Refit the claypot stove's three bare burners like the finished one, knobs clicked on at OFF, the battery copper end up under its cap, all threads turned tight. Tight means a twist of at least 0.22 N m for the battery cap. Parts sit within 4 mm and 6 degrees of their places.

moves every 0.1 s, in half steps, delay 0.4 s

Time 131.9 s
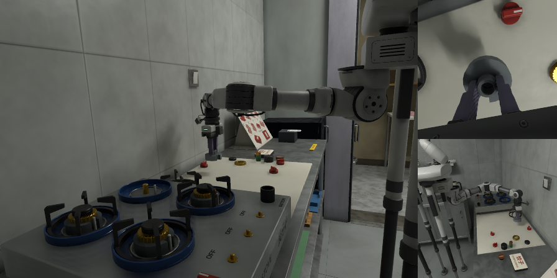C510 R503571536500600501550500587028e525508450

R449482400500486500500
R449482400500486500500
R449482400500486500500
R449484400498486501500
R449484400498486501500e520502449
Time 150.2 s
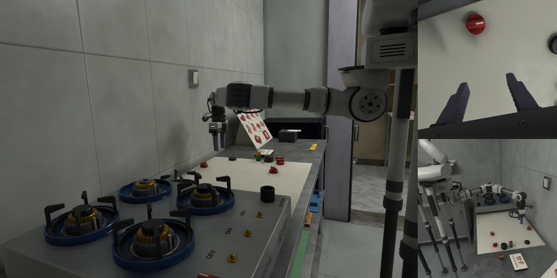C510 R514572557500600499551500586058e526507465

R546532589502508499500
R537526569500508500500
R524516545
R512508522
hold
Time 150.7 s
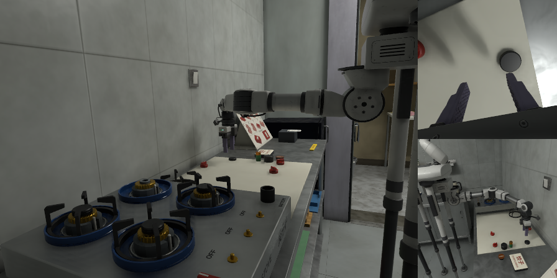C510 R527581582500600500558500581058e535513490

hold
hold
hold
R498518501
R496538499
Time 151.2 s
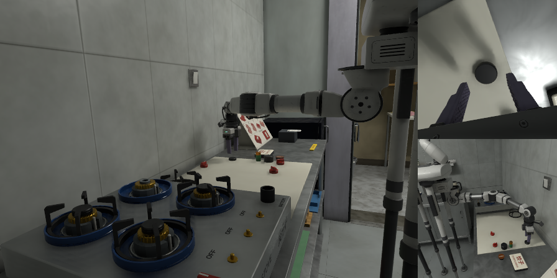C510 R531584591500600500560500580058e542516502

R496546499
R498540501500500500460
R500526500501500502460
R500512500501500502460
hold
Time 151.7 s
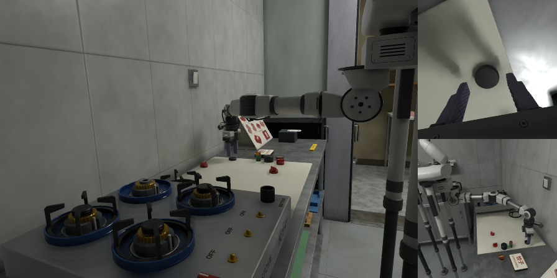C510 R531589591500600500560500580058e542518502

R500502500500500500460
R500500500500500500490
R500500500499500498490
R500500500499500498490
hold
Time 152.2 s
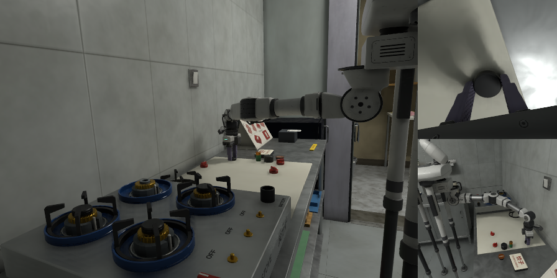C510 R531594591499600500560501580041e542521502

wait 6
R500502500
hold
hold
R499484496500502500500
R496464491500504500500
R484440471502510499500
R474428447500518500500
R460436426500524500500
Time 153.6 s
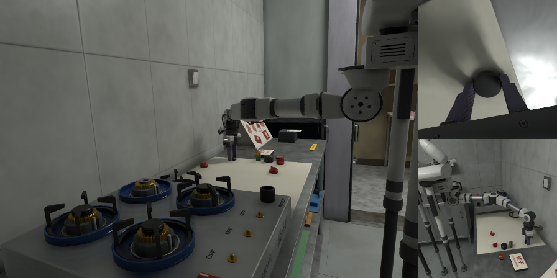C510 R531594591500600500560500580041e542521502

R455450415500530500500
R451464407498532501500
R451472405498534501500
R449476406498534501500
R448480404498534501500
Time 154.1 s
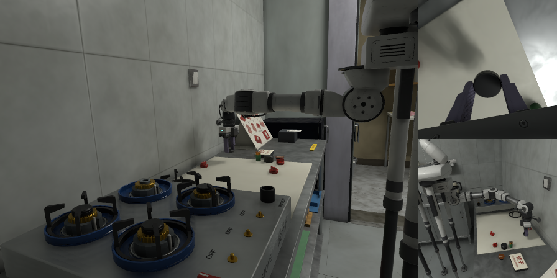C510 R526580580500600501570500571041e535513490

R450484403498534501500
R450484403499532498500
R448486404499532498500
R448488402498534501500
R448488402498534501500e501502417
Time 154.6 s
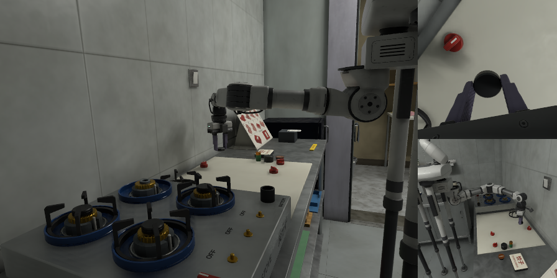C510 R513572554499600500589501546041e526508465

R448488404500534500500
R450490403500534500500
R448488404498534501500
R448488404498534501500
R448488404498534501500
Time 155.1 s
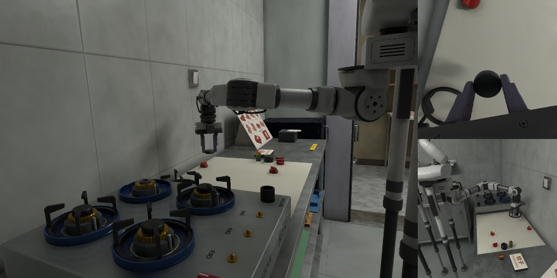C510 R499568528500600500599500516041e525506441

R450490402500534500500
R450488402500534500500
R448488402498534501500
R448488404498534501500
R448488404498534501500
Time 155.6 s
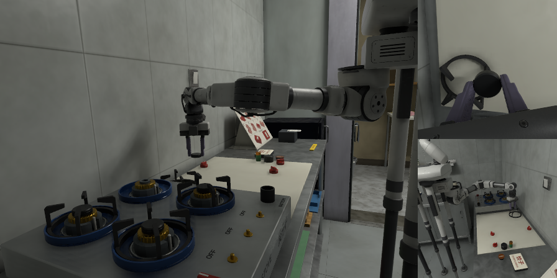C510 R486565502500600500599500484041e529506422

R450488403500534500500
R450488403500534500500
R448488404498534501500
R448488404498536501500
R448486404500536500500
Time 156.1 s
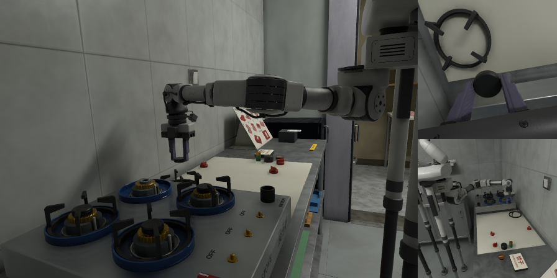C510 R472562475500600500589500454041e534506409

R451486405500534500500
R454488411499532502500
R463490431499524502500
R475492453498516501500
R488496478498510501500
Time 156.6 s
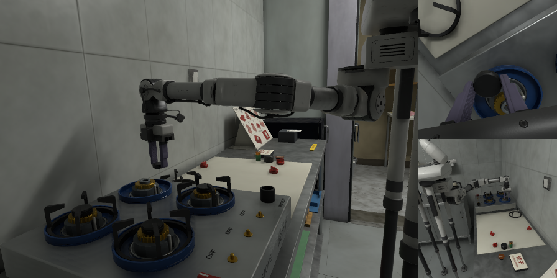C510 R459559449501600501569500428041e537506404

hold
R500500500
hold
hold
R503506503
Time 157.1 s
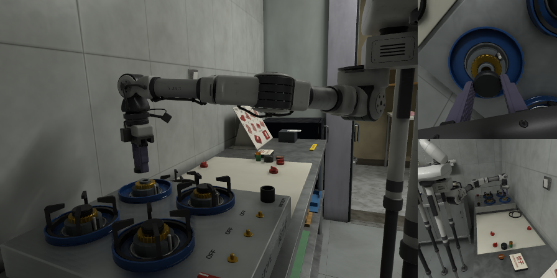C510 R450557432500600500554500416041e536505405

R508514506
R508520506
R505524503
R502528501
R500528500
R500520500
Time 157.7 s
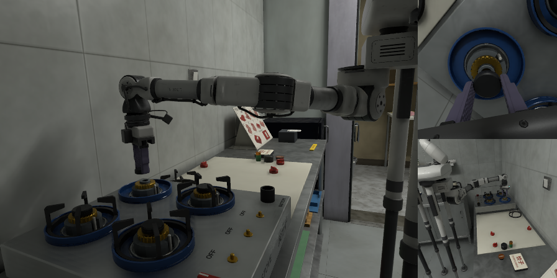C510 R451558433500600500554500416041e537506404

R500512500
hold
hold
R500502500500500500518
hold
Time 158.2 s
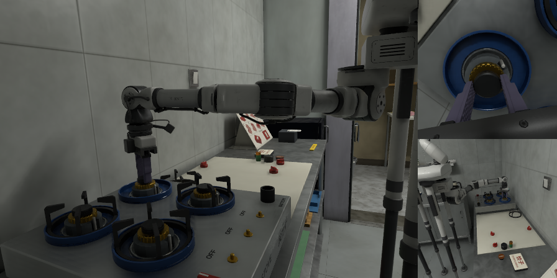C510 R452565433500600500554500416041e537509403

hold
hold
hold
hold
R500490500
